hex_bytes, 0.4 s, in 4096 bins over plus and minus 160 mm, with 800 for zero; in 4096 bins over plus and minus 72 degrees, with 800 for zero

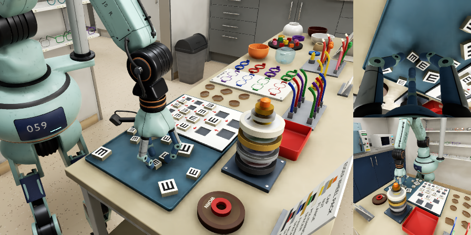R -58 449 536, 0 100 0, 51 0 86, 36, tips 0 -26 146, 22 13 146, -23 13 146. Base. Camera 485, -1 52 85, 100 2 0

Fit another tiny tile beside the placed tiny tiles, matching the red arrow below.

8027FF881800800800C1380081A8027E97EA80381B7F17FF800800800
